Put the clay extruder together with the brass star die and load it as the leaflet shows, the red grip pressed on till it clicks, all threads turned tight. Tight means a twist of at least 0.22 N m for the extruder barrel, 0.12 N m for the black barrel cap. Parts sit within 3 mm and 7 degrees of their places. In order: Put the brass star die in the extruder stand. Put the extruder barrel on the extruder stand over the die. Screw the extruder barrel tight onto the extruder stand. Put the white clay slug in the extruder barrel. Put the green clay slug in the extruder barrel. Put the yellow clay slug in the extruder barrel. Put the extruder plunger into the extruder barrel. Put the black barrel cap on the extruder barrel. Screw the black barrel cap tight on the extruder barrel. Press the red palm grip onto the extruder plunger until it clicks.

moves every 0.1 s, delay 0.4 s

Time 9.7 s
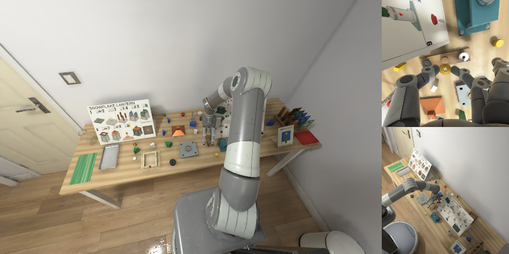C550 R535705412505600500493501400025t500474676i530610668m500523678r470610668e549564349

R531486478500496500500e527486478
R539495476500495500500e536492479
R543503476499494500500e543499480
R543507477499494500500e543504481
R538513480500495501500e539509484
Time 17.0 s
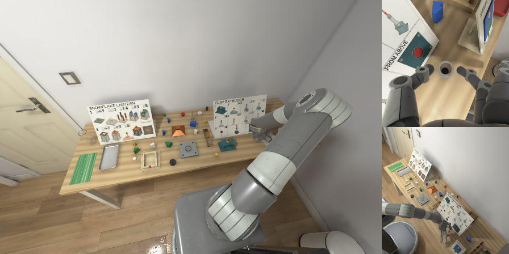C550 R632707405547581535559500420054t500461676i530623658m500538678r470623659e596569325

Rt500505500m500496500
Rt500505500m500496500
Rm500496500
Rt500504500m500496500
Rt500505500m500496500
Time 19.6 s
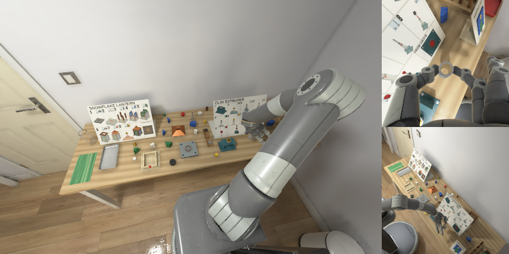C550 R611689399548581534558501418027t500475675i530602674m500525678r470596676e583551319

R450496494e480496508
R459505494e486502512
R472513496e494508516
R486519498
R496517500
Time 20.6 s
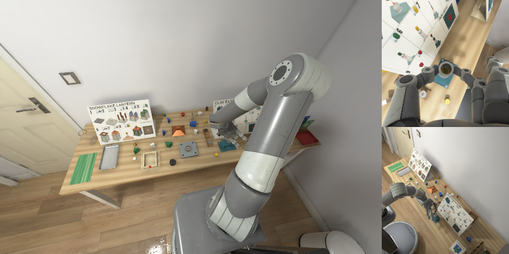C550 R570685393548581533557500418027t500475675i530600674m500525678r470594677e566546326

R493494494505500494500
R490497493506500492500
R491502494506501491500
R494504496504501493500
R497503498502500496500
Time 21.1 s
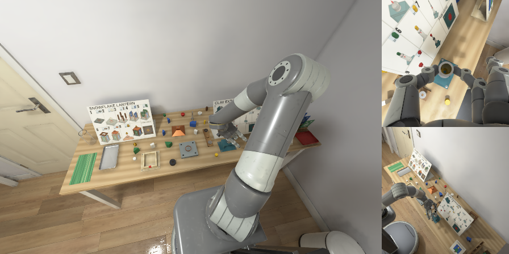C550 R569686392550580534557500418027t500475675i530600674m500525678r470594677e565547327

R500502499
R502501501
R503501503
R504500502
R505500502499500502500
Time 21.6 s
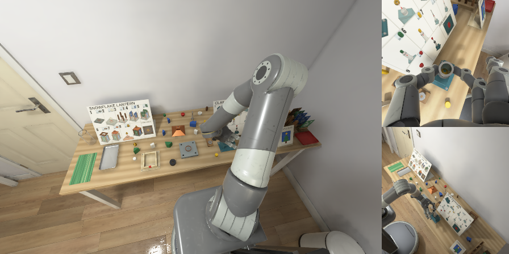C550 R566686390559570540557500418027t500475675i530600674m500525678r470594677e558549333

R505500503497500505500
R505501503495500507500
R505501504495500507500e515497488
R504501503496500507500e514498490
R503500502496500506500e510497492
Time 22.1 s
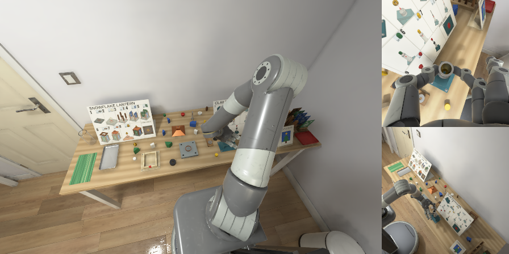C550 R568687391558571540557500418027t500475675i530600674m500525678r470594677e559549333

hold
hold
hold
hold
R500500500500504501500
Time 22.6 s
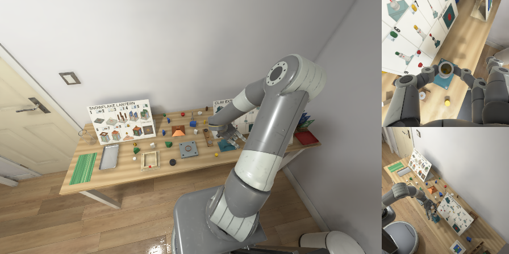C550 R570688393549580533556500417027t500475675i530600674m500525678r470594677e565548328

R499500501500509501500
R499500502500514500500
R499500502500517499500
R499499502500518500500
R499499501500518500500e499511511
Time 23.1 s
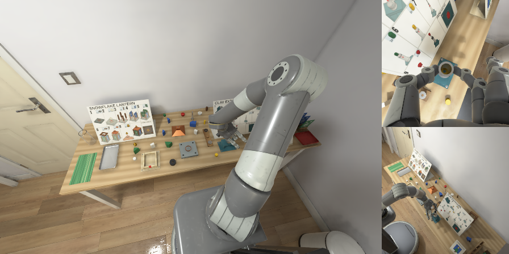C550 R570688392549581532554500416027t500475675i530600674m500525678r470594677e566548328

R500499502500518500500
R500500502500518500500
R499500502500518500500
R499500502500518500500
R500500502500518499500
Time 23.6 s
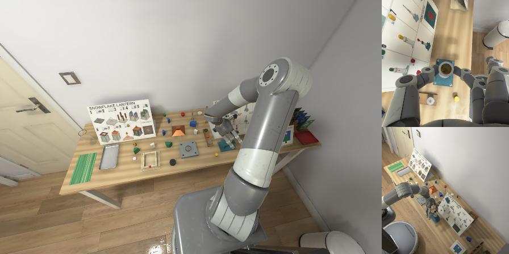C550 R570688393556581515526500404027t500475675i530600674m500525678r470594677e564552334

R500500502500518499500e500513511
R500499502500518500500
R501499502500518500500
R501500502500518500500
R500500502500518500500
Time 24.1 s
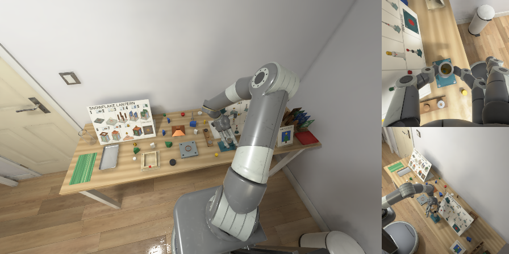C550 R569688393558581493488500401027t500475675i530600674m500525678r470594677e562558340

R501500501500518500500
R501500501500518500500
R501500502500518500500e505513507
R501500502500518500500
R502500501500518500500
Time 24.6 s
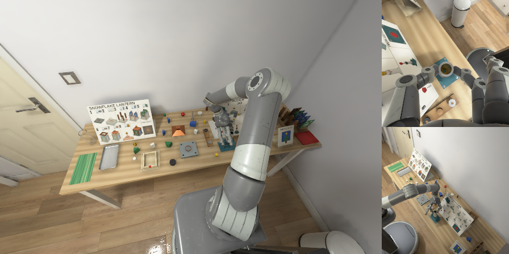C550 R569687394552581473455500411027t500475675i530600674m500525678r470594677e562564345

R502499501500518500500
R501499500500518500500
R501499500500517500500
R500499500500513499500
R500499500500509499500
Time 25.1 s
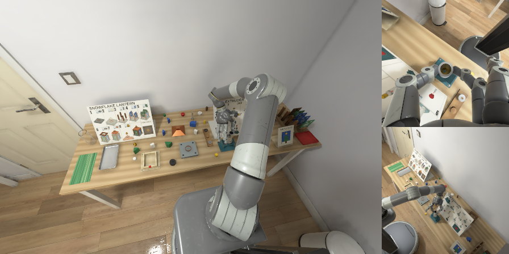C550 R570688395540581457427500432027t500474675i530600674m500525678r470594677e564571349

R500499499500505500500
hold
hold
R499499499t500507498m500489496
Rt500501500m500499500
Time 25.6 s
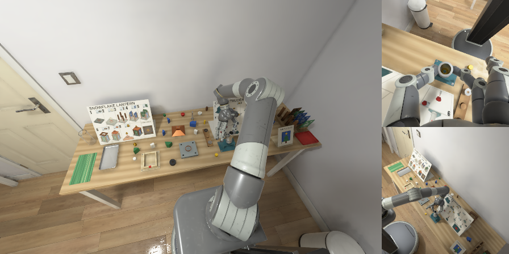C550 R570688395528581448412500452027t500474675i530600674m500524678r470594677e566576350

Rt500499500m500501500
Rt500498500m500503500
Rt500497500m500504500
Rt500494500i500507496m500506500r500509496
Rt500493499i500514491m500505500r500517491
Rt500495500i500515490m500504500r500523486
Rt500498500i500514490r500519486
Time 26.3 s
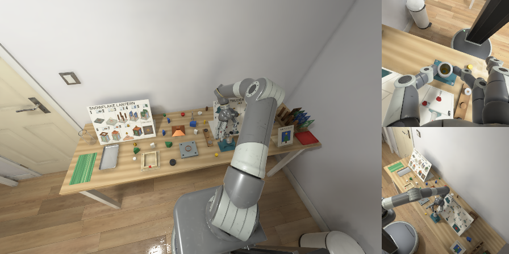C550 R570688395528581448412500452033t500471676i530600674m500527678r470594677e566576351

Ri500512491r500513490
Ri500509493r500508493
Rr500505496
Ri500502498
hold
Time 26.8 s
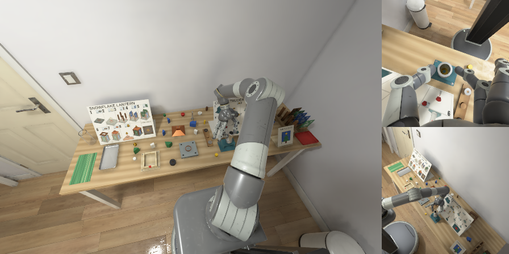C550 R570688395528581448412500452045t500465676i530617663m500533678r470618663e566576351

Ri500502498
R500500500501499501500
R500500499504496502500
R500500498506493503500e512487487
R500499498508491505500
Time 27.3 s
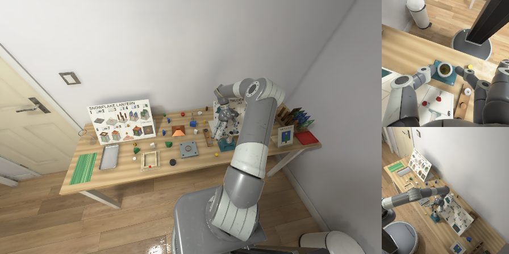C550 R570688395528581448412500452045t500465676i530622659m500533678r470624657e566576351

R501499498510489507500
R501500498510488508500
R500500498509488508500
R500500498509488508500
R501500498509488509500
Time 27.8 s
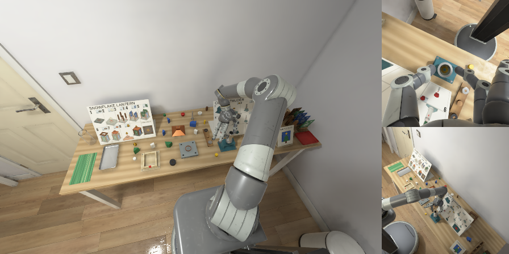C550 R570688394528587460418500442045t500465676i530623659m500533678r470624657e570571346

R501500498508489510500
R501500499508489510500
R501500499508488510500
R502500498507488510500e525500477
R502501498506489510500
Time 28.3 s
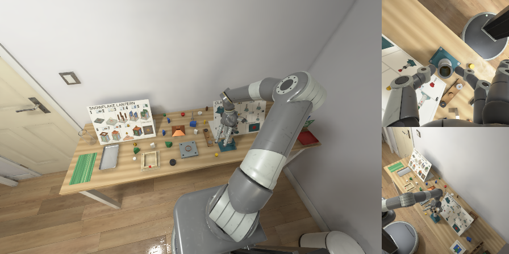C550 R570688394521596482434500425045t500465676i530623659m500533678r470624657e580562334

R502501499505491509500
R501501500503493507500
R501501500502502505500
R500500500501515502500
R500500499500518500500
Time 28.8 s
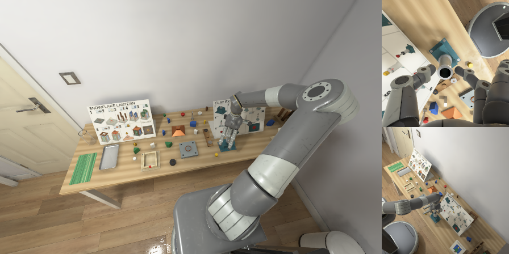C550 R571689394507600496450500413045t500465676i530623659m500533678r470624657e591560322

R499500500500510500500
hold
hold
hold
Rt500505500i500502498m500495500
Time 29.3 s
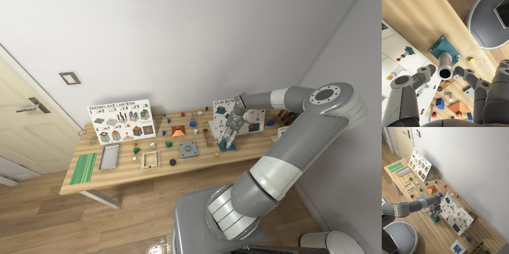C550 R571689393500600500440500420045t500465676i530623659m500533678r470624657e595560318

R500500500500501500500
Rt500505500m500495500
R500499500500501500500t500505500m500495500
R500499500500501500500t500505500m500495500
R500500500500504500500t500505500m500495500
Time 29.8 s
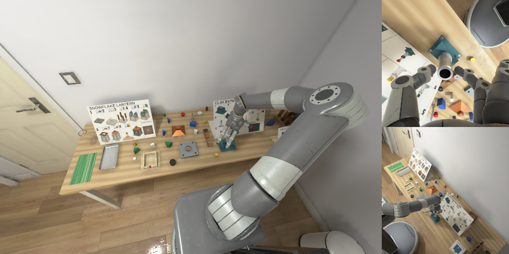C550 R571689393500600500439500421041t500467676i530622659m500531678r470624657e594560318

R500500500500515500500t500501500m500499500
R500500500500527500500t500507497i500501499m500489496r500497502
R500501499500539500500t500514495i500497502m500478492r500493506e484489505
R500500500500547500500t500519493i500494505m500471488r500492506
R500499500500551500500i500493506r500492506
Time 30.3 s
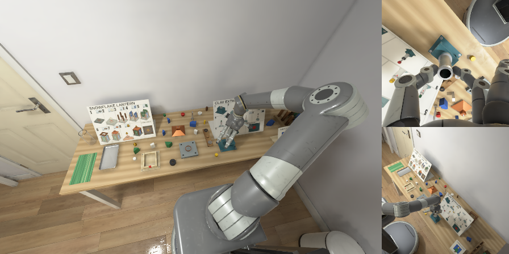C550 R571689394500600500434500425030t500472676i530622660m500526678r470624657e594560318

R500500500500551500500t500519493i500494504r500492506
R500500500500552500500i500495503r500492505
R500499500500553500500i500495503r500492505
R499499499500553500500i500493504r500492505
R499499499500553500500i500492505r500492505e486494504
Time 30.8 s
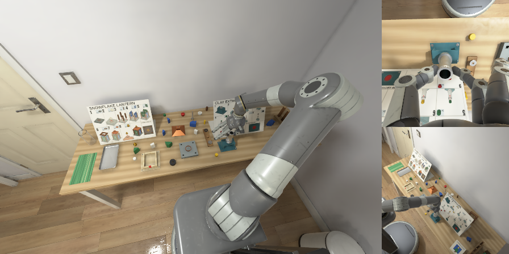C550 R571689394500600500400500498027t500473675i530613666m500524677r470615664e587555321

R499499499500553500500i500493504r500492505
R499499500500554500500i500495503r500491504
R499499500500554500500
R499499500500553500500i500498501r500495502
R499499500500553500500
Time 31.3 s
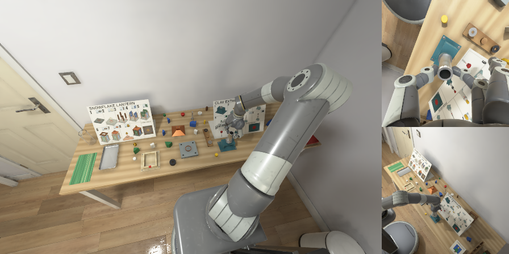C550 R571689393500600500446500584027t500473675i530603673m500524677r470603672e578551323

R499499500500553500500e485496505
R498499500500554500500
R498499500500554500500i500499500
R498499500500553500500
R499499500500553500500
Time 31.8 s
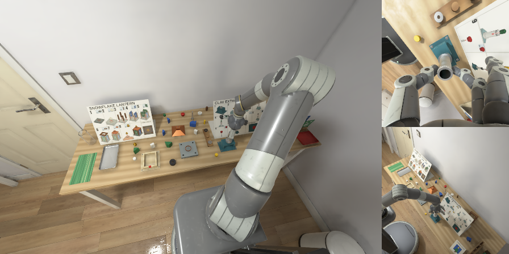C550 R571689393500600500544500590027t500473675i530599675m500524677r470595676e568548326

R499499501500553500500i500497501e484499505
R499499501500553500500
R499499501500554500500
R499499501500554500500
R499499501500553500500
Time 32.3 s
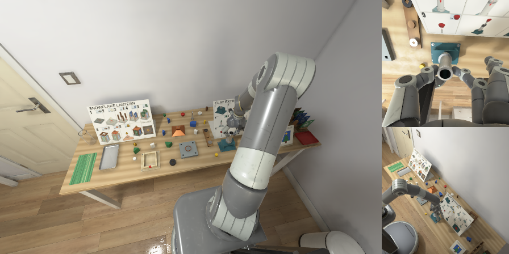C550 R571690393500600500600500508027t500473675i530598675m500524677r470595676e559546329

R499499501500553500500e483501505
R499499501500553500500
R499499501500553500500
R500499501500554499500
R500499500500553499500
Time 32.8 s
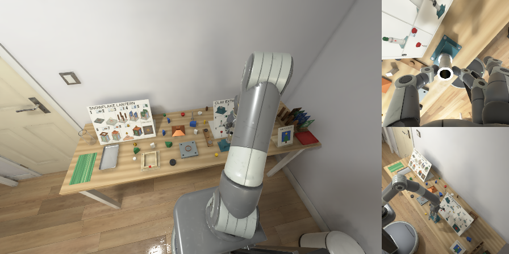C550 R571690393500600500566500425027t500473675i530595676m500524677r470594676e549546333

R500500500500546500500
R500500500500536500500e473507508
R500499500500522500500
hold
hold
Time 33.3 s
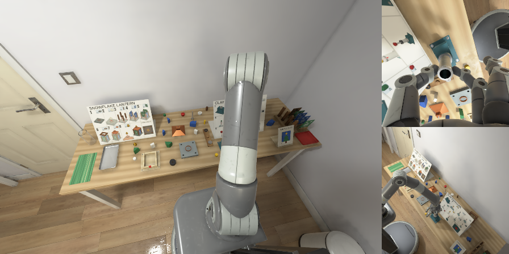C550 R571690393500600500462500408027t500473675i530595676m500524677r470595676e538547336

hold
hold
hold
R500498500
hold
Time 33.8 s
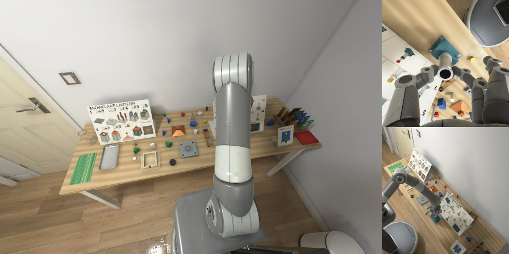C550 R571690393499600500438499421027t500473675i530595676m500524677r470595676e530549338

hold
Rt500511496m500483494e493501500
Rt500502499m500497499
R500499500500499499500t500499500m500501500e493501501
R500499500500496500500t500498500m500502500e494501501
R499499500500486500500t500496500m500503500
R500500499500473500500t500494500i500505497m500505500r500506498
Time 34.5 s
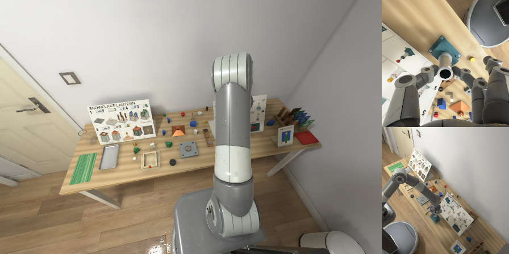C550 R571689393499600500439500421027t500473675i530595676m500524678r470595676e529550338

R501500499500461500500i500516491m500505500r500517491
R501500500500452500500i500520488r500520489
R500500500500449500500i500519488r500516490
R499500500500449500500i500514490r500514490
R500500500500448500500i500509493r500509492e523495493
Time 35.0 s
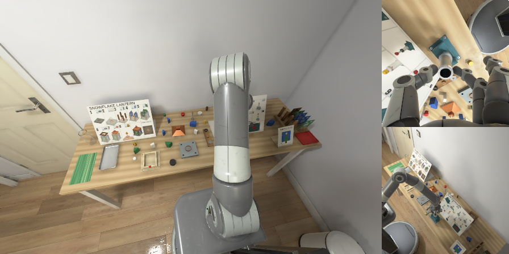C550 R571689394500600500458500409036t500469676i530596676m500528678r470596676e529549338

R500499500500448501500i500506495r500507494
R500499500500449501500
R500500500500449500500r500502498
R500500500500449500500
R500500499500449501500
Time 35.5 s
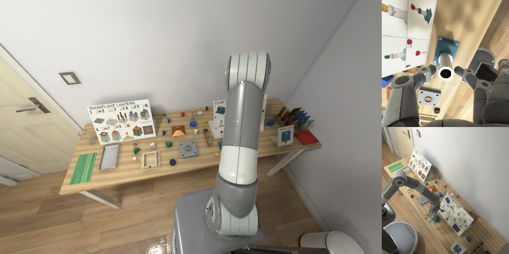C550 R571689393501600500550499414043t500466676i530621660m500532678r470621661e540547335

R500500500500449501500
R500500500500449500500
R500500500500448500500e521500493
R500499499500448501500
R501499499500449501500
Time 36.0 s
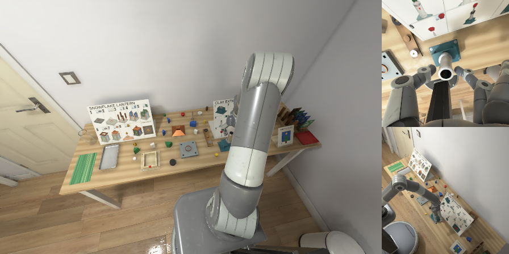C550 R571689394500600500599500485043t500466676i530624657m500532678r470624657e550546332

R500500500500449500500
R499501501500449500500
R500500500500449500500
R501500500500449500500
R500500499500449500500
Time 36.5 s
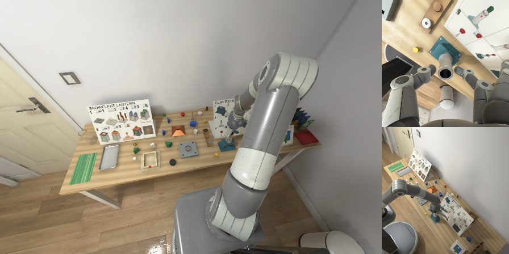C550 R571689393500600500558500581043t500466676i530624657m500532678r470624657e560546329

R499500500500449500500e520506494
R500500500500448500500
R501500500500449500500
R500500500500449500500
R499500500500449500500
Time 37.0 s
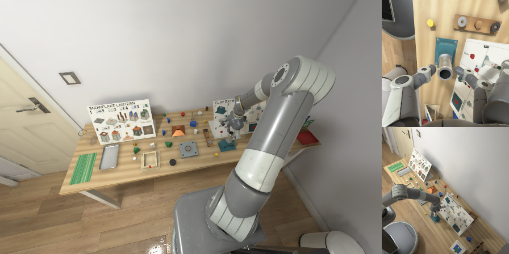C550 R571689393500600500464500593043t500466676i530624657m500532678r470624657e569548326

R500500500499450500500
R501500500500457500500
R500500500500468500500
R499500500500482500500
hold
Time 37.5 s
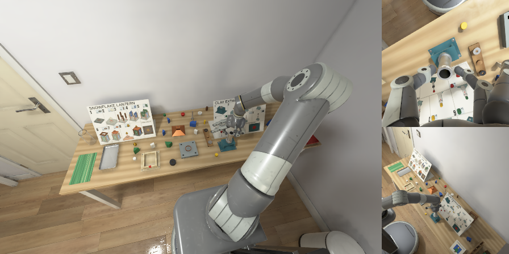C550 R571689393500600500402500521043t500466676i530624657m500532678r470624657e579551323

hold
hold
R500500500500501500500t500504500m500495500
hold
R500500500500501500500t500504500m500495500
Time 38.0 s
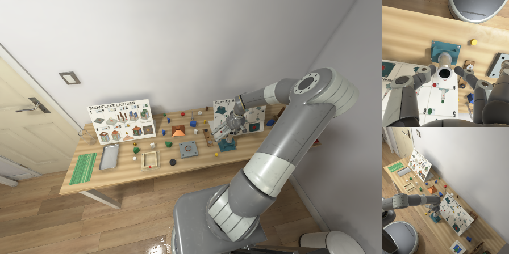C550 R571689393500600500404500470043t500466676i530624657m500532678r470624657e583553322

R500500500500502500500t500504500m500495500
Rt500504500m500495500
R500500500500504500500t500501500m500495500
R500500499500515500500t500502500m500496499
R500500499500527500500t500509497i500495504m500485494r500496504e495497502
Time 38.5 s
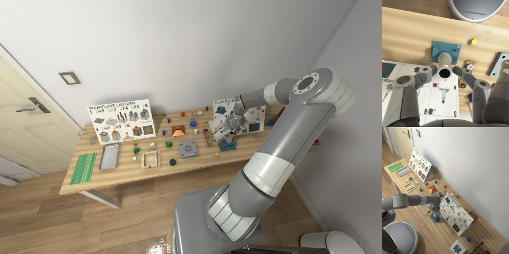C550 R571689394500600500404500472034t500469675i530624657m500527678r470624657e583553322

R500500500500540500500t500516495i500493506m500475490r500493506
R500500501500550500500t500519493i500492506m500472488r500493506
R500499500500553500500i500492506r500492506
R500499500500553500500t500519494i500492506r500492506
R500499500500554500500i500492505r500492506
